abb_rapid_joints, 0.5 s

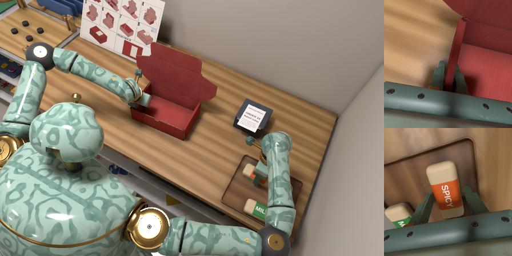R joints 116 74 -91 97 132 -118 -23, 519 -450 855, -1 0 -100, 100 -8 -1, 62. L joints 135 22 -121 108 97 -79 115, 607 106 845, 50 10 -86, 7 -99 -8, 15. Torso joints 148. Base. Camera -15 -395 1821, 51 22 -83, 46 -89 5
T_ROB_R: MoveAbsJ [115.9,74.5,-91.5,97.3,132.4,-117.7,-23.1], vmax, fine, tool0;
T_ROB_R: g_MoveTo 62.4;
T_ROB_L: MoveAbsJ [134.6,21.6,-120.7,107.8,97.5,-79.0,114.6], vmax, fine, tool0;
T_ROB_L: g_MoveTo 14.5;
Set_torso [147.8];
Set_base [0.0,0.0,0.0];

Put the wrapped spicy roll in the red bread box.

T_ROB_R: MoveAbsJ [114.8,74.5,-91.4,97.3,131.2,-116.2,-24.0], vmax, fine, tool0;
T_ROB_R: g_MoveTo 53.4;
T_ROB_L: MoveAbsJ [134.4,20.8,-121.6,108.2,95.7,-79.5,117.0], vmax, fine, tool0;
T_ROB_L: g_MoveTo 11.3;
